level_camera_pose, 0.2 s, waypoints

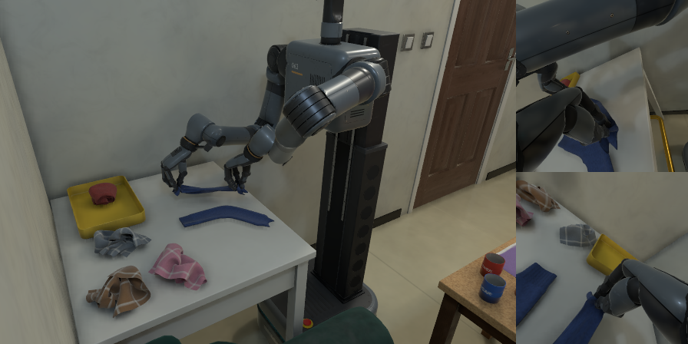R -278 623 1116, 0 100 -1, -91 -1 -42, 0, tips 15 40 124, 24 50 125, 6 51 125, -13 48 120. L -64 622 1126, -2 100 0, 91 1 -42, 0, tips 15 -39 124, 24 -49 124, 6 -51 126, -13 -48 121. Base. Camera 1477, 0 46 89, 100 0 0
R431656529500600499409499458000t500500500i500500500m500500500r500500500 L484656532498600500591501458000t500500500i500500500m500500500r500500500 B500500500

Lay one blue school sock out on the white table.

R435656522500600499409499458000t507538479i498476487m500488493 L488656524499600499591501458000t507461479i498523488m500515492
